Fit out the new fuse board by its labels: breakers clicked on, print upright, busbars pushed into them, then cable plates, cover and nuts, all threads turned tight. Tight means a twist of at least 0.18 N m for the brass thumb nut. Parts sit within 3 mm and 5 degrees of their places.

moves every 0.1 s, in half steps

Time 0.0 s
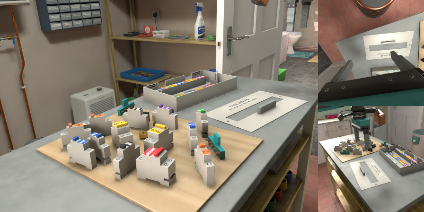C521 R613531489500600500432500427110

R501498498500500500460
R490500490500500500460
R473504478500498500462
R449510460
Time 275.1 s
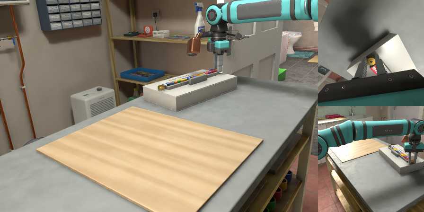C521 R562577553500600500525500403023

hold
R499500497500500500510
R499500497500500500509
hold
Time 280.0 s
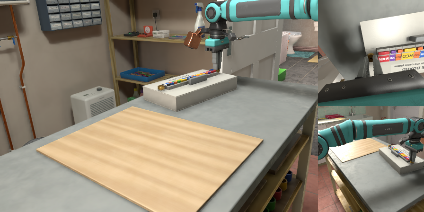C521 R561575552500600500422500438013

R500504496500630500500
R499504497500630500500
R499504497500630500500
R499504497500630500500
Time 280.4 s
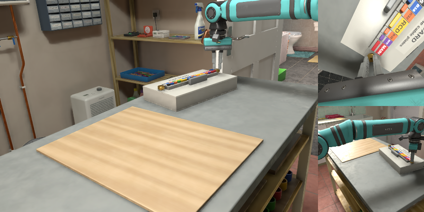C521 R561575552500600500401500515013

R499504497500630500500
R498504496500630500500
R499504497499630502500
R499504497499630502500
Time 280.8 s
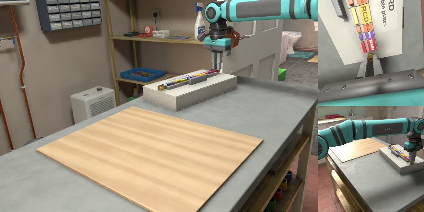C521 R561575552500600500444500583013

R499504497499630502500
R499504497498630499500
R499502497498630499500
R499502497500622500500
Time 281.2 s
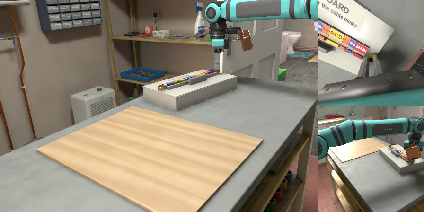C521 R561575552500600500522500597013

R498502499500584500500
R498502499500542500500
hold
hold
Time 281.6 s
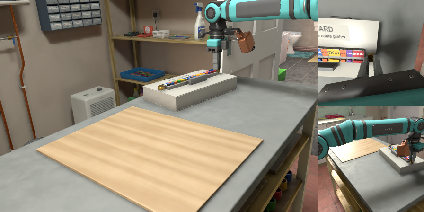C521 R561575552500600500557500582013

hold
R501494498
R501486498500492500500
R501486498500454500500
R501488498502410501500
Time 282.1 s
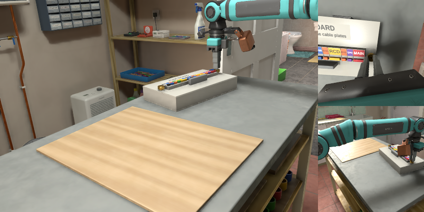C521 R561574552500600500549500587013

R501494498502382501500
R501496498500372500500
R501496498500372500500
R499498497500370500500
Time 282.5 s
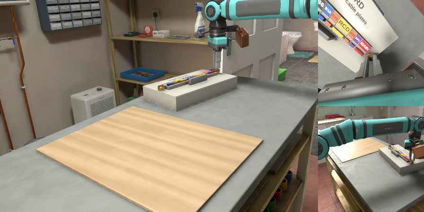C521 R561574552500600500474500597013

R502498497502372501500
R502498497502372501500
R501496498502372501500
R501496498500372500500
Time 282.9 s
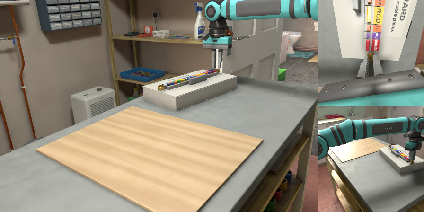C521 R561574552500600500412500547013

R501498498500370500500
R501498498500370500500
R501498498502372501500
R501496498502372501500
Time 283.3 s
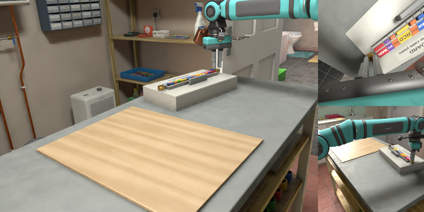C521 R561574552500600500406500467013

R501496498500372500500
R501496498500372500500
R501498498500372500500
R501498498499372502500
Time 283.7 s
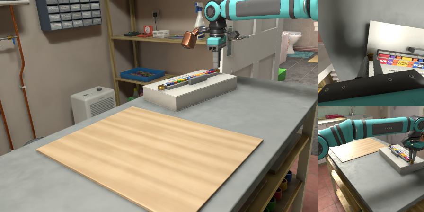C521 R561574552500600500460500408013

R501496498500370500500
R501498498500372500500
R501498498500372500500
R501498498498372499500
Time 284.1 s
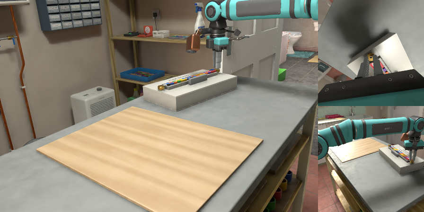C521 R561574552500600500540501408013

R501496498498370499500
R501496498500370500500
R501496498500372500500
R501498498500372500500
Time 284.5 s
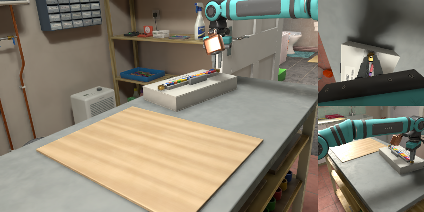C521 R561574552499600500595501467013

R499498497500372500500
R501500498500378500500
R501506498501418498500
R501514498501468498500
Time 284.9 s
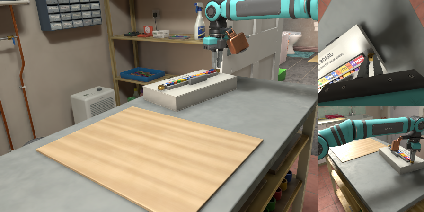C521 R561574552499600500592501539013

R499514497501536498500
R501506498500588500500
R502504497500620500500
R502504497500630500500
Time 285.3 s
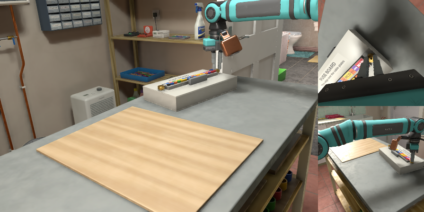C521 R561575552500600500600500501013

R502504497500632500500
R500504496499632502500
R500504496499632502500
R500504496499630502500
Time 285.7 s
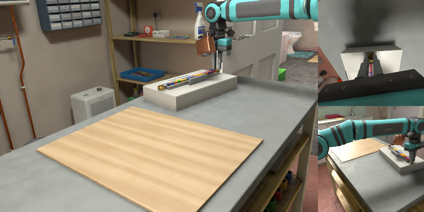C521 R561575552500600500568500427013

R499504497500630500500
R499504497500630500500
R499504497500632500500
R499504497499632502500
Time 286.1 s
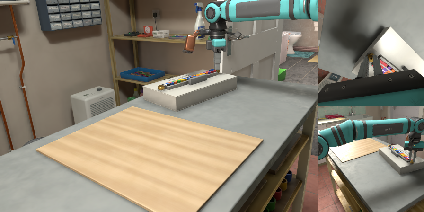C521 R561575552500600500493500400013

R499504497501632503500
R499504497502630501500
R499504497500630500500
R499504497500630500500
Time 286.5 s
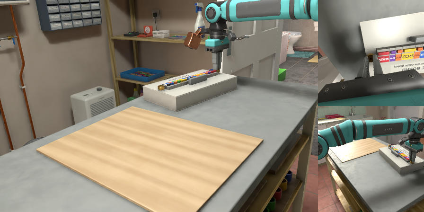C521 R561575552500600500422500437013

R499504497500632500500
R499504497500632500500
R499504497500630500500
R499504497500630500500
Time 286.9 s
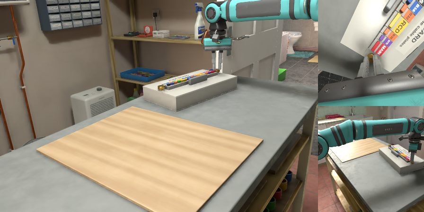C521 R561576552500600500401500515013

R499504497500630500500
R499504497500632500500
R499504497500632500500
R499504497500630500500
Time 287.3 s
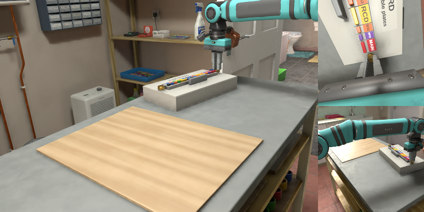C521 R561576552500600500444500583013

R499504497500630500500
R499504497500630500500
R499504497499632502500
R499504497499624502500
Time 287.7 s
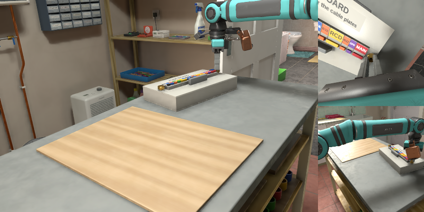C521 R561576552500600500522500598013

R499504497500586500500
hold
hold
hold
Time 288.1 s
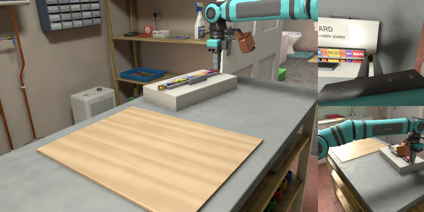C521 R561576552500600500556500583013

hold
R499494497
R499486497499494502500
R501486498499456502500
R504488498500412500500
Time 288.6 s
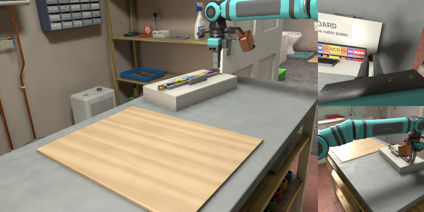C521 R560574552500600500542501591013

R501494498500382500500
R499496497502372501500
R501498498502370501500
R501498498502372501500
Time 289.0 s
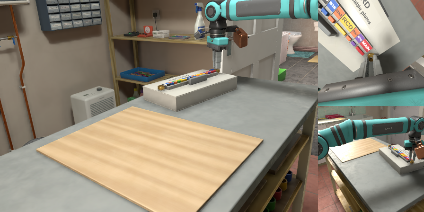C521 R561574552500600500464500593013

R501498498501372498500
R501498498500372500500
R501496498502370501500
R501496498502372501500
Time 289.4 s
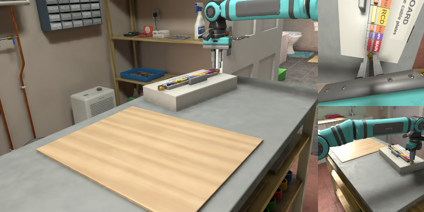C521 R561574552500600500407500537013

R501496498502372501500
R501498498500372500500
R501498498500372500500
R502498497500372500500
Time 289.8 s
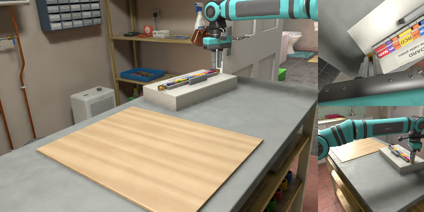C521 R560574552500600500409500458013

R502496497499370502500
R501496498499370502500
R501496498499372502500
R501498498502372501500
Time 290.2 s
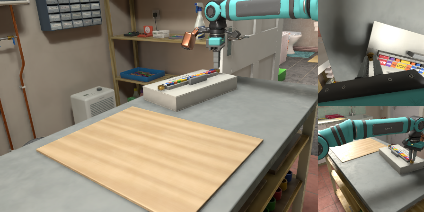C521 R561574552500600500470500405013

R501498498502372501500
R501498498500372500500
R501496498500372500500
R501496498500372500500
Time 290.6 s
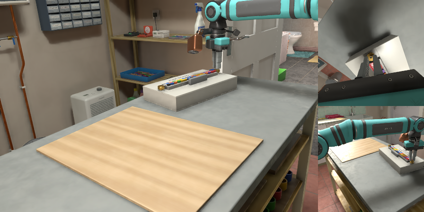C521 R561574552500600500540500408013

R501496498500370500500
R501498498500370500500
R501498498501372498500
R501498498501372498500
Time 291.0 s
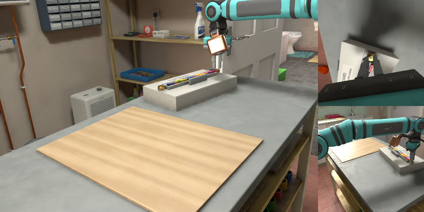C521 R561574552499600500597501477013

R501496498501372498500
R501498498498378499500
R501506498498418499500
R501514498500468500500
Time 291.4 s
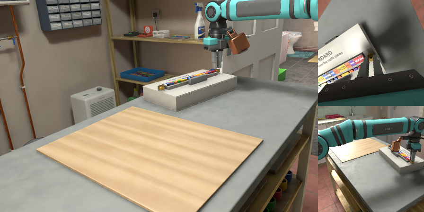C521 R561575552500600499591501541013

R499514497501536498500
R499506497501588498500
R499504497500620500500
R501504498499630502500
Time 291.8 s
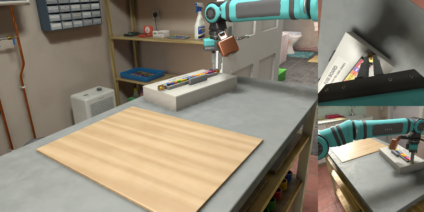C521 R561576552500600500600500490013

R501504498499632502500
R501504498500632500500
R500504496500632500500
R500504496500630500500
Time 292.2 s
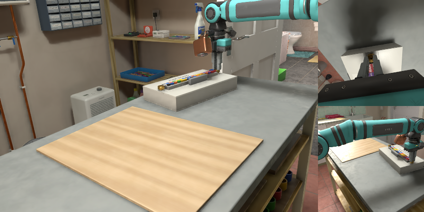C521 R561576552500600500560500420013

R500504496499630502500
R499504497499630502500
R499504497500632500500
R499504497500632500500
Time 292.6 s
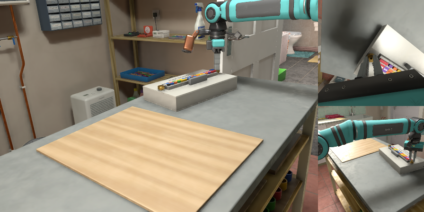C521 R561576552500600500482500402013

R499504497500630500500
R499504497500630500500
R499504497500630500500
R499504497500632500500
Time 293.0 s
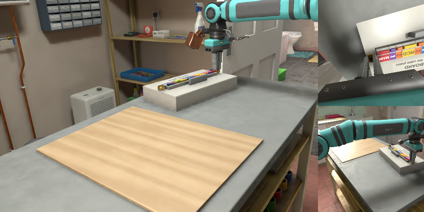C521 R561576552500600500416500446013

R499504497500632500500
R499504497500630500500
R499504497500630500500
R499504497500630500500
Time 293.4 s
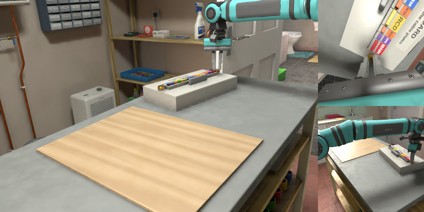C521 R561576552500600500401500515014

R499504497500632500500
R499504497500632500500
R499504497500630500500
R499504497500630500500
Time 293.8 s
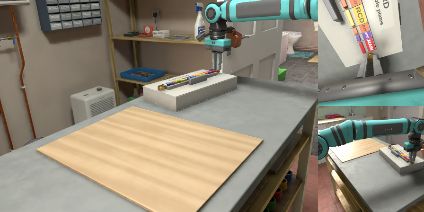C521 R561576552500600500444500583013

R499504497500630500500
R499504497500632500500
R499504497499632502500
R499504497499624502500
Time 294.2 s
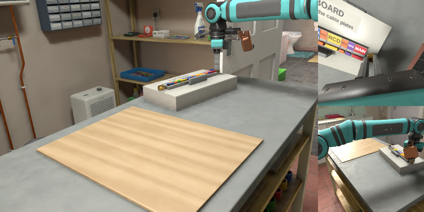C521 R561576552500600500532500595013

R499504497500584500500
R499504497500542500500
hold
hold
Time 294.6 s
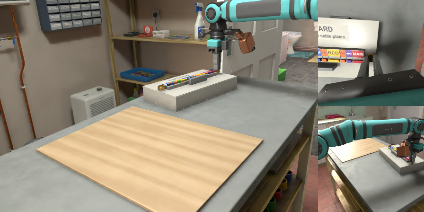C521 R561576552500600500557500582013

hold
R499494497
R499486497500492500500
R499486497500454500500
R501488498500412500500
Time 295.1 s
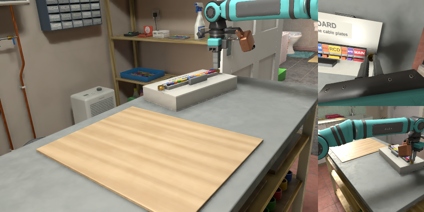C521 R560574552500600500542500591013

R501494498500382500500
R501496498500374500500
R501498498502372501500
R501498498502370501500
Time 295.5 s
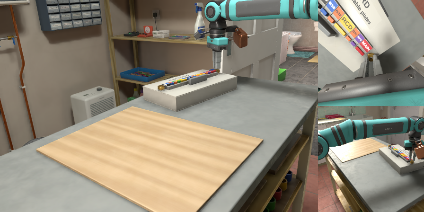C521 R560574552500600500465500594013

R501498498502370501500
R501496498500370500500
R501496498500372500500
R501498498502372501500
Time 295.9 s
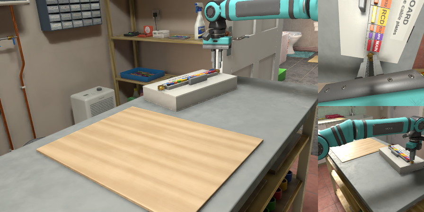C521 R560574552500600499407500537013

R501498498502372501500
R502498497502372501500
R501496498500372500500
R501496498500372500500
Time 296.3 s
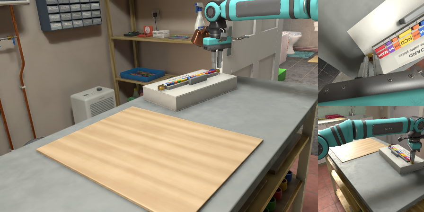C521 R561574552500600500406500467013

R501496498500372500500
R501498498499372502500
R501498498499370502500
R501498498500370500500
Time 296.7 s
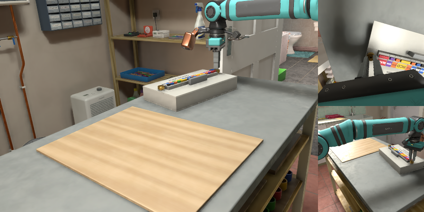C521 R560574552500600500470500405013

R501498498500372500500
R501496498500372500500
R501496498500372500500
R501496498500372500500
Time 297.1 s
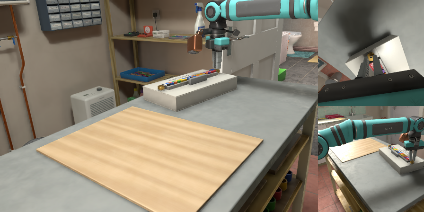C521 R560574552500600500549500413013

R501498498500372500500
R501498498500372500500
R501498498500370500500
R501496498500370500500
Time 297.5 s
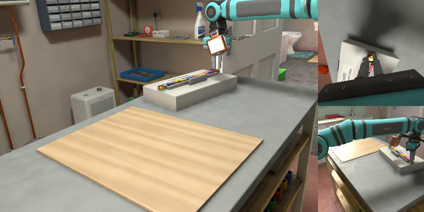C521 R560574552499600500597501477013

R501496498500372500500
R501498498501380498500
R501508498501418498500
R501516498501468498500
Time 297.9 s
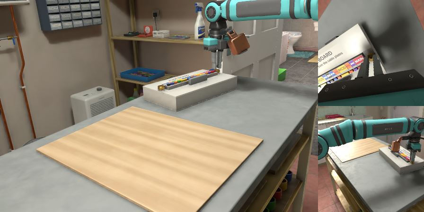C521 R561575552500600500591500541013

R501514498500536500500
R501504498500588500500
R501504498498620499500
R500504496498630499500
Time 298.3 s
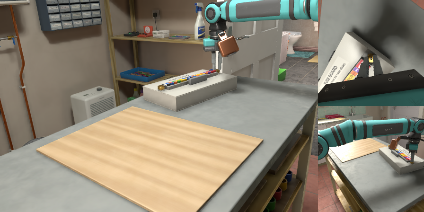C521 R561576552500600500600500490013

R500504496499632502500
R499504497500632500500
R501504498500630500500
R501504498500630500500
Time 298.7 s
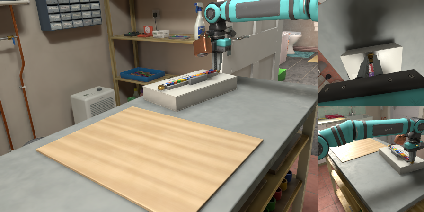C521 R561576552500600500568500427013

R501504498502630501500
R501504498500632500500
R501504498500632500500
R500504500500632500500
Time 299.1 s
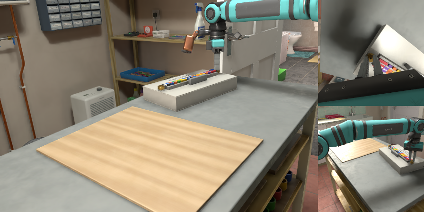C521 R560576552500600500482500402013

R501504498502630501500
R503504499500630500500
R504504498500630500500
R502504497500632500500
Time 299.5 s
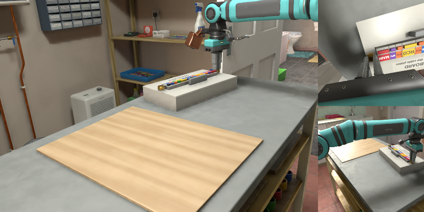C521 R560576553500600500416500446014

R503504495500632500500
R501504494500632500500
R499504493498630499500
R498504492498630499500
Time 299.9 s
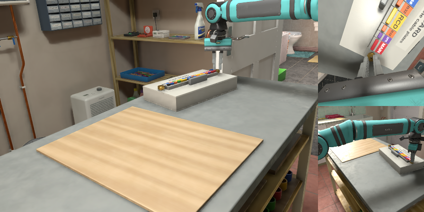C521 R561576553500600500403500525014

R497504494497630501500
R496504495499630502500
R497504498500630500500
R498504496500630500500
